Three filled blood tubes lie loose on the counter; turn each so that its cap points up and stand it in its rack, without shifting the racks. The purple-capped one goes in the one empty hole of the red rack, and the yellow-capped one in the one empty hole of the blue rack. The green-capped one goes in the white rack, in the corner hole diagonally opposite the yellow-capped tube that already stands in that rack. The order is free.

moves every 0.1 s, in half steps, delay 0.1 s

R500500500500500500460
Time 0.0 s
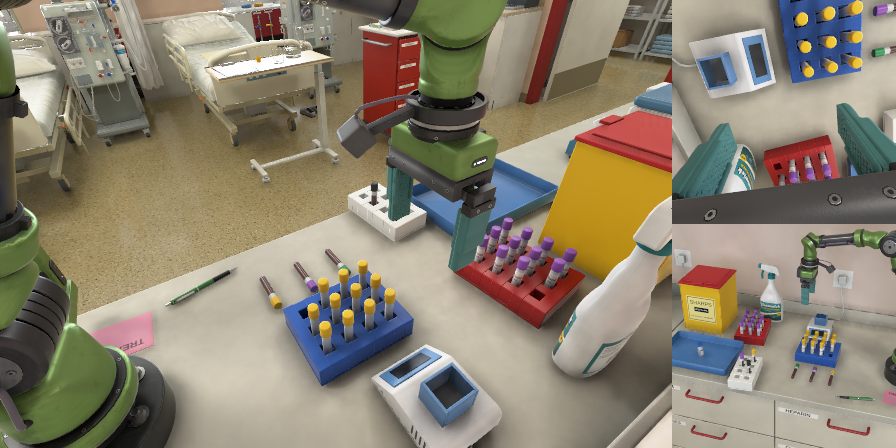C537 R522566329500600500450500586094e448494309

R486502504500496500460
R466506510502490500460
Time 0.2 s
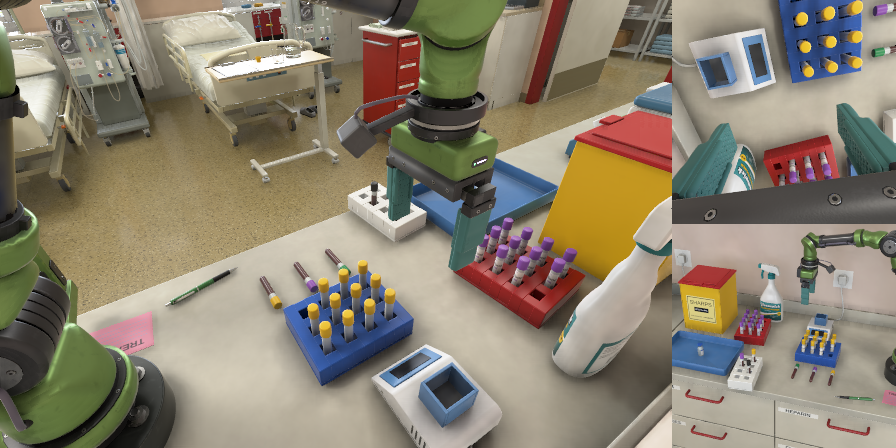C537 R521566329500600500449500586084e447494309

R454510516506482498460
R450514518508474498462
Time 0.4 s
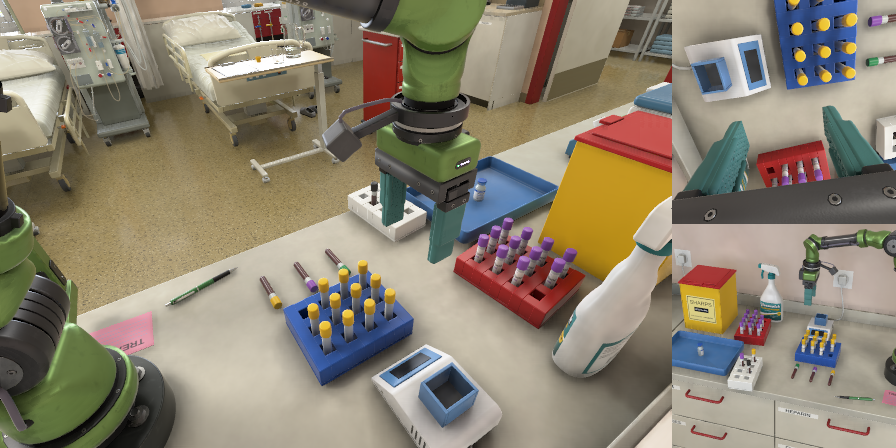C537 R516567331501600502443498582055e443492307

R452516518508468498500
R454518516508464498500
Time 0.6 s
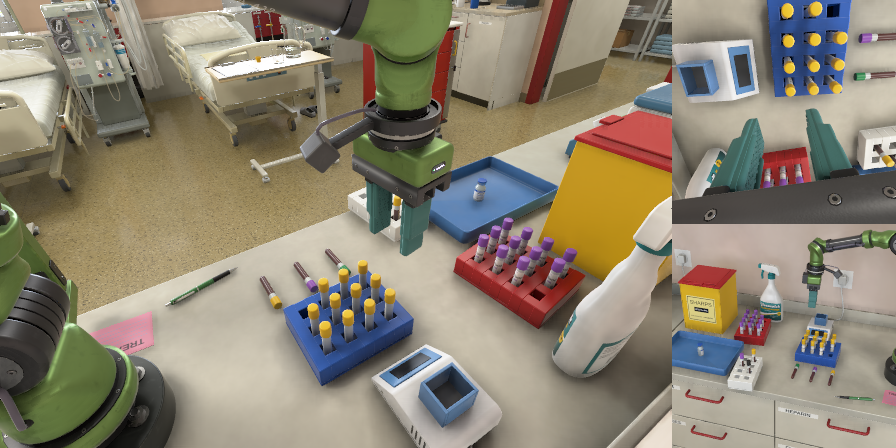C537 R511569333501600505434497575032e439491306

R456522516510464498500
R456524516510466498500
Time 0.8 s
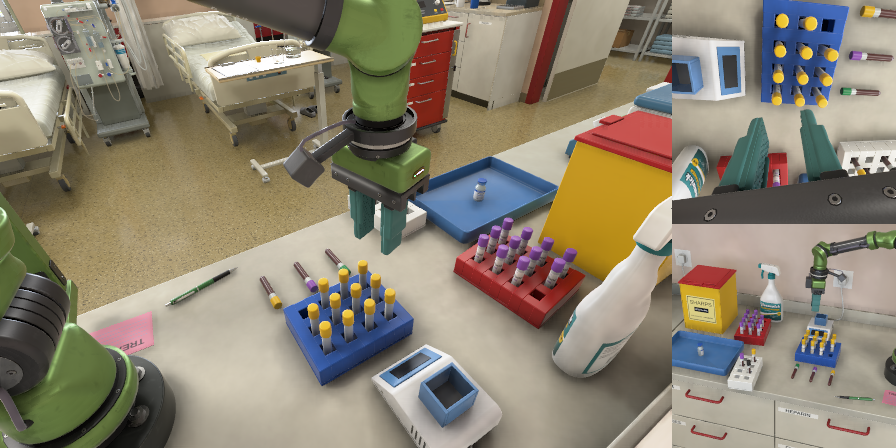C537 R506572334501600509424495565032e435490305

R454524516510466498500
R454526516508466498500
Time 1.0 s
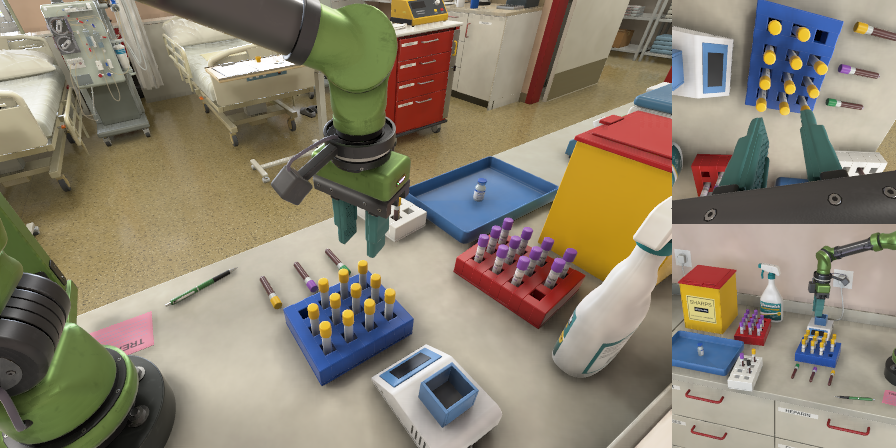C537 R501574336501599513416494554032e432489304

R454530516508466498500
R454532516510466498500
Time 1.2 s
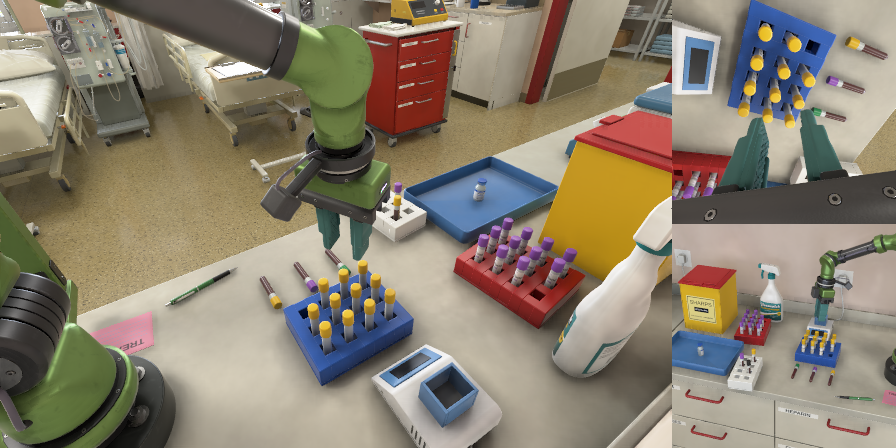C537 R496578338500599516410493543032e430488303

R454532516510466498500
R456532516508466498500
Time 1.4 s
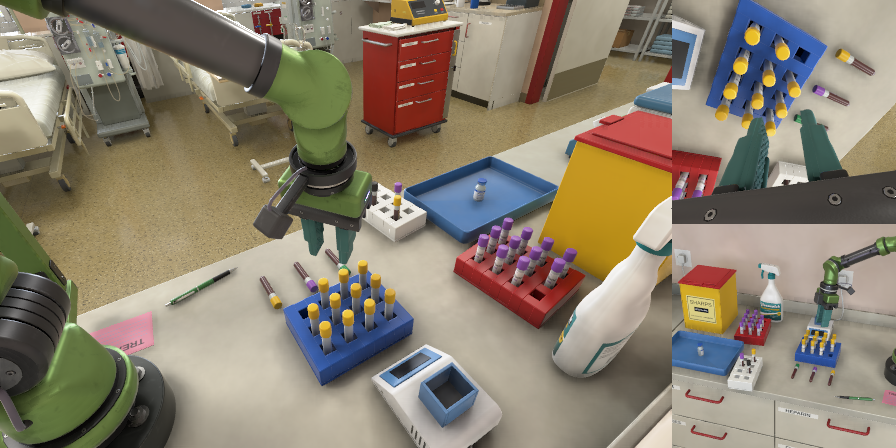C537 R491581340498598520405492530032e428488303

R456534516508464498500
R458536514510464498500
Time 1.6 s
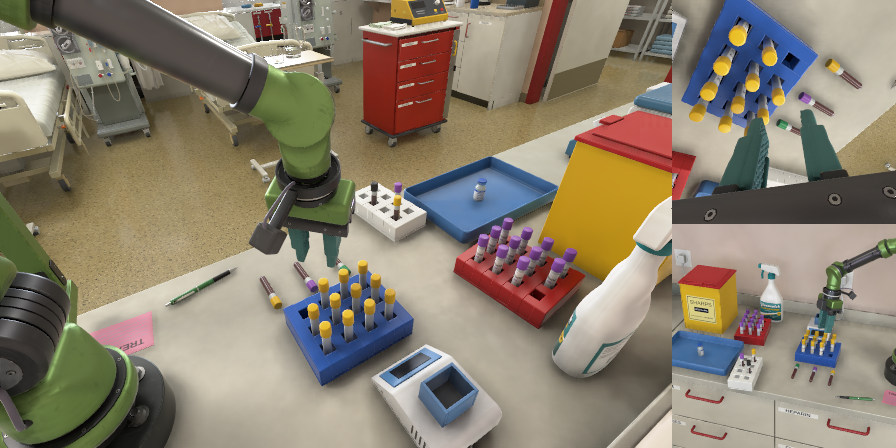C537 R486585342496597522402493517032e427488303

R460536514510466498500
R460536514508466498500
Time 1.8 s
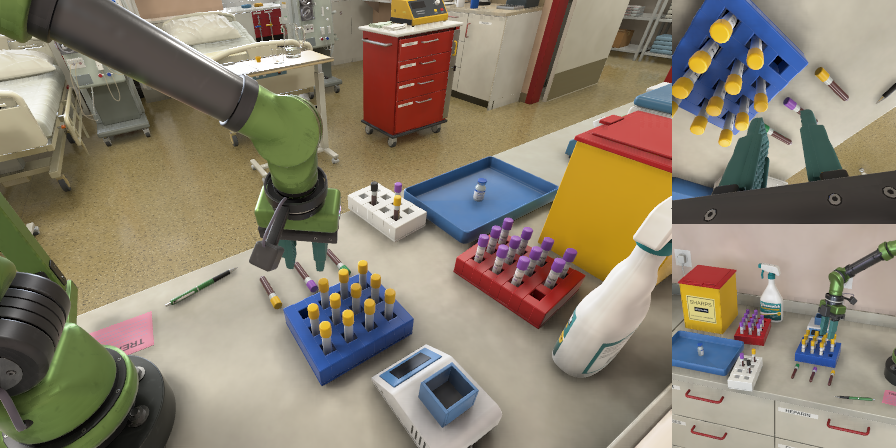C537 R481589343494597525400493503032e427488303

R462536514508466498500
R464536514510466498500
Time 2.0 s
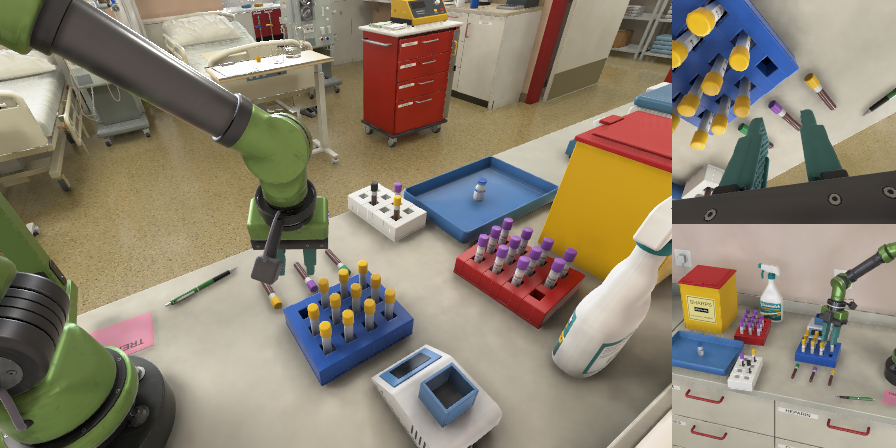C537 R476594345491596528401494487032e428488303

R468536514510466498500
R472536512508464498500
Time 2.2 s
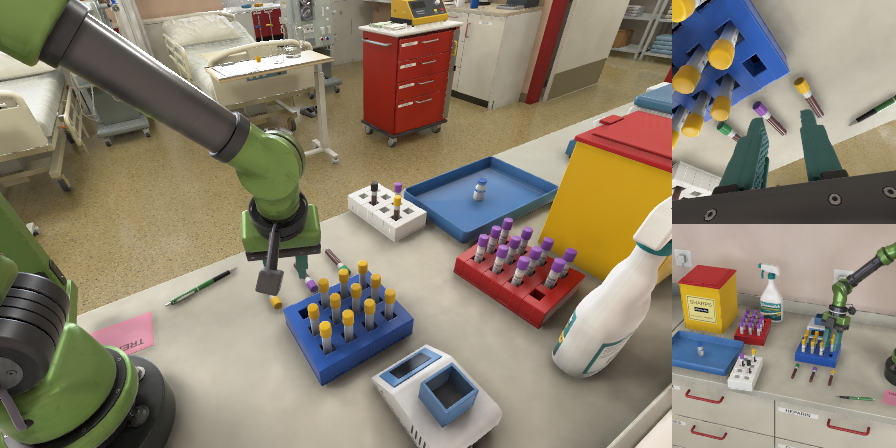C537 R473598347488595530404496474032e430488304

R472538510508464498500
R472540510510466498500
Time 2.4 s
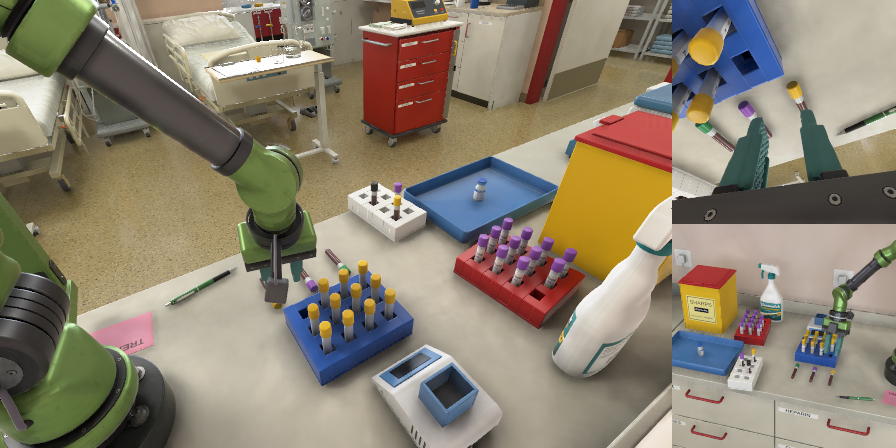C537 R470601348485594531407497464032e433489305

R478542510508472498500
R484542510506480500500
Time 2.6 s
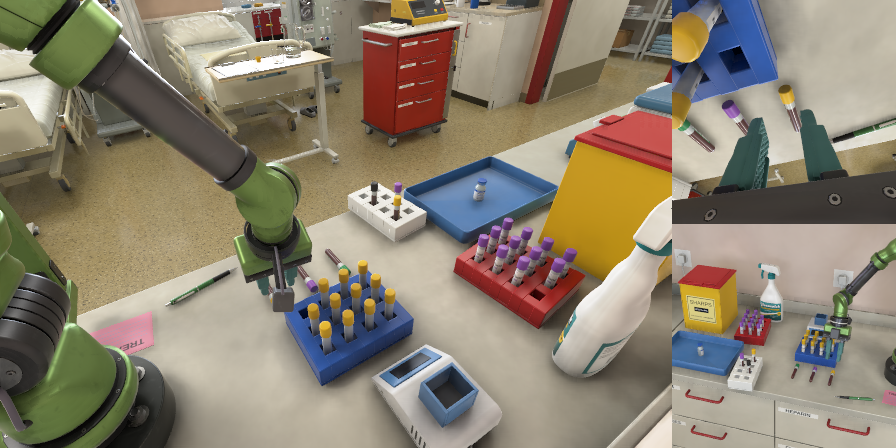C537 R468606349482593532411499453032e438490307

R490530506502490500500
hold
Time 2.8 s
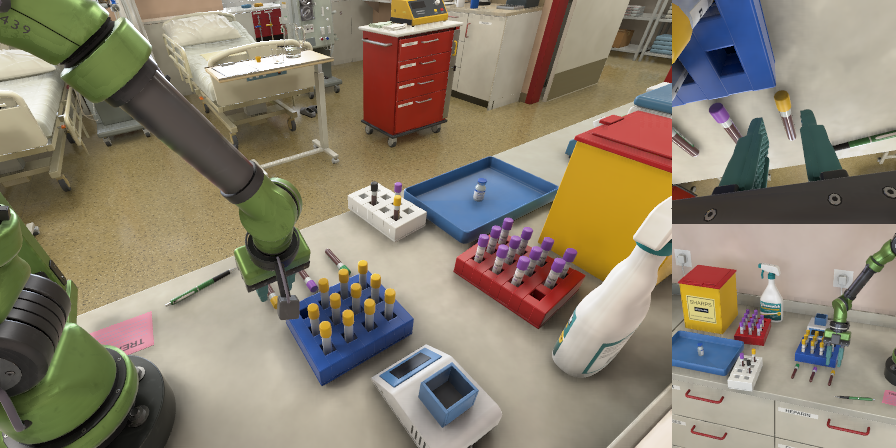C537 R467610349481593532414499450032e441491308

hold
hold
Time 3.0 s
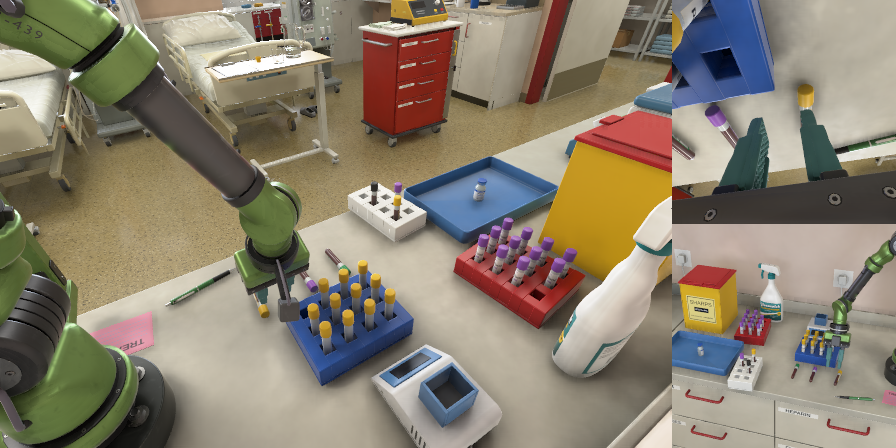C537 R466610350481593532414500449032e441492308

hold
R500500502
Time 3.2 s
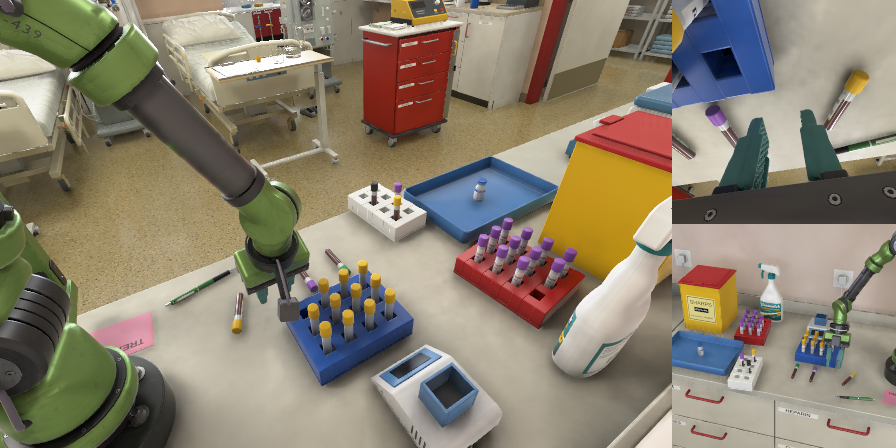C537 R467610350481593532414500450032e441491308

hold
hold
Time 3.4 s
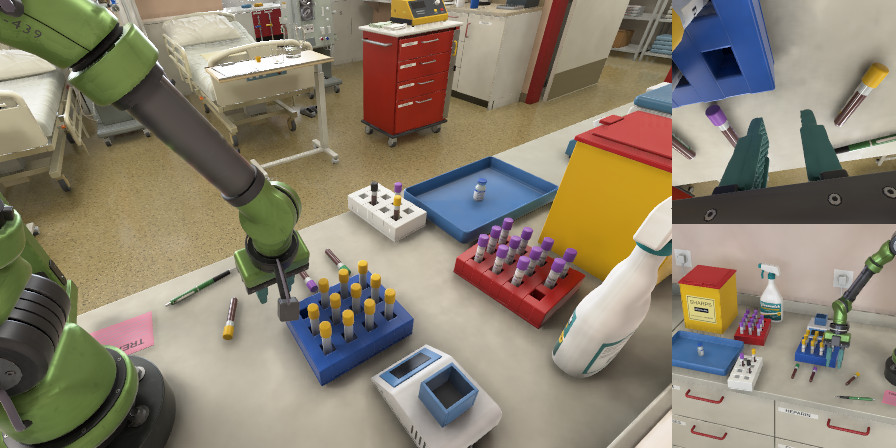C537 R466610350481593532414500450032e441492308

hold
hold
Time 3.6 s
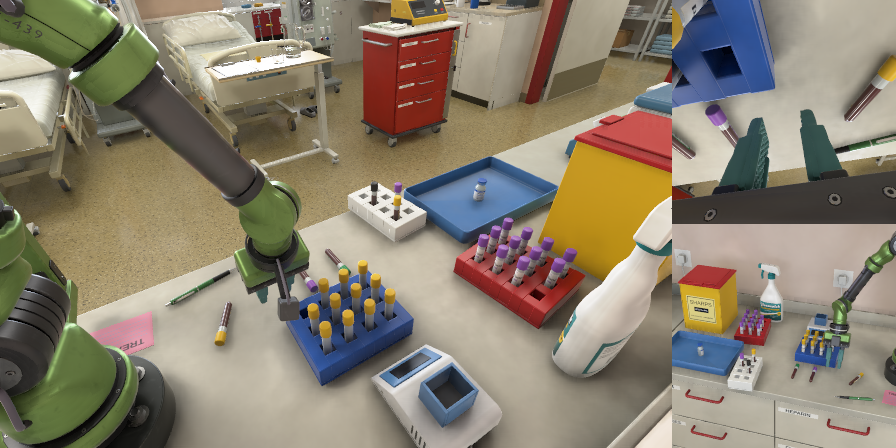C537 R466610350481593532414500450032e441492308

R486498488492504496500
R472496478482510494500
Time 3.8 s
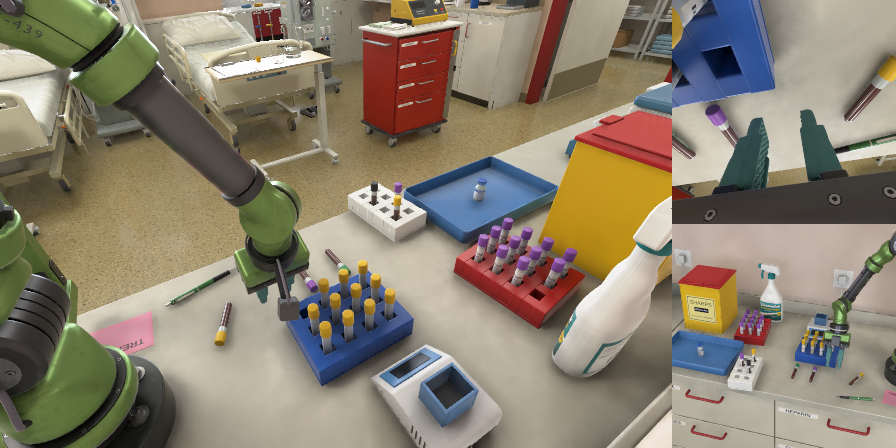C537 R465610349482594530413499451032e440491308

R466496476476516492500
R468496476472518492500
